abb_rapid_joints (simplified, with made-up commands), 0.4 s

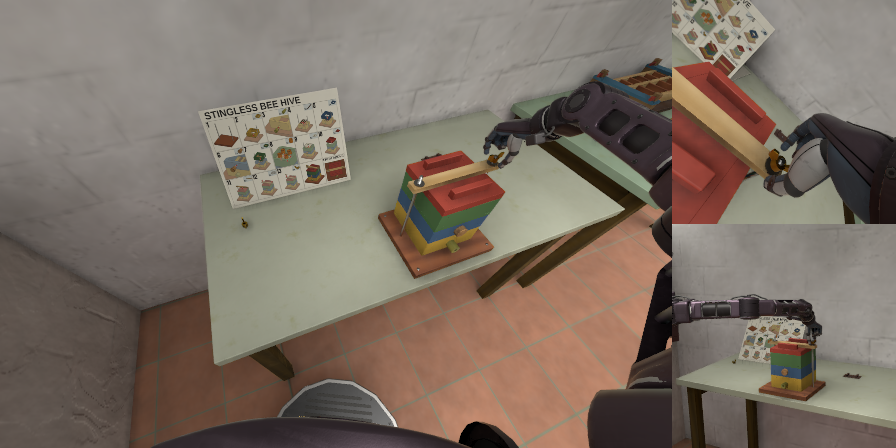R joints 94 46 -103 50 115 -47 -30, 656 -331 249, 4 -2 -100, 90 43 3, 24, tips 12 13 105, 12 64 105, 6 37 62, -8 35 53, -18 34 48. Torso joints 751. Base. Camera 126 3 644, 60 5 -80, 8 -100 0
MoveAbsJ [93.9,46.1,-103.5,50.3,115.3,-47.5,-29.7], v10, fine, tool0;
g_MoveTo 24.4;
Set_thumb [12.4,13.3,104.7];
Set_index [12.5,64.2,105.4];
Set_middle [5.7,36.6,61.8];
Set_ring [-8.0,34.8,53.3];
Set_little [-18.2,34.1,47.8];
Set_torso [750.5];
Set_base [0.0,0.0,0.0];

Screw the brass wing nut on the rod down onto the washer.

MoveAbsJ [93.2,49.1,-102.0,53.5,115.8,-44.8,-30.5], v40, fine, tool0;
g_MoveTo 23.6;
Set_thumb [12.5,14.4,104.7];
Set_index [12.4,64.4,105.4];
Set_middle [5.7,36.7,62.1];
Set_ring [-8.0,33.7,55.4];
Set_little [-17.8,33.6,49.4];
Set_base [0.0,0.1,0.0];
